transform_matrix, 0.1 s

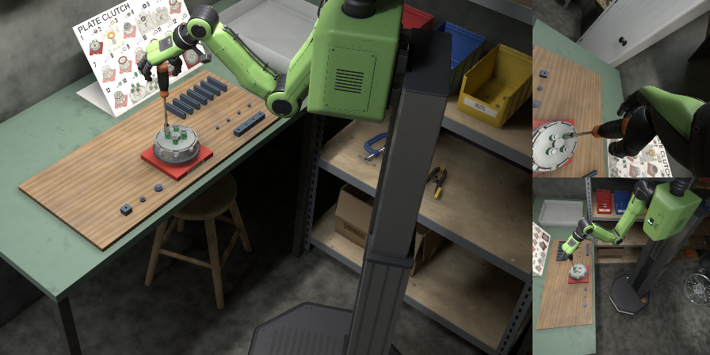R 548 -199 1163, 15 -36 -92, 92 39 0, 53, tips 15 13 124, 24 81 126, 6 80 125, -10 40 66. Base. Camera -8 1325 2317, 12 -72 -69, -98 -20 4
matrix: -0.359 0.921 0.152 0.548 0.849 0.389 -0.358 -0.199 -0.389 0.000 -0.921 1.163; gripper: 0.053; thumb: 0.015 0.013 0.124; index: 0.024 0.081 0.126; middle: 0.006 0.080 0.125; ring: -0.010 0.040 0.066
base: 0.000 0.000 0.000

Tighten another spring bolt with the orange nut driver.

matrix: -0.435 0.867 0.245 0.548 0.757 0.499 -0.421 -0.199 -0.487 0.002 -0.873 1.163; middle: 0.006 0.081 0.125; ring: -0.010 0.041 0.066
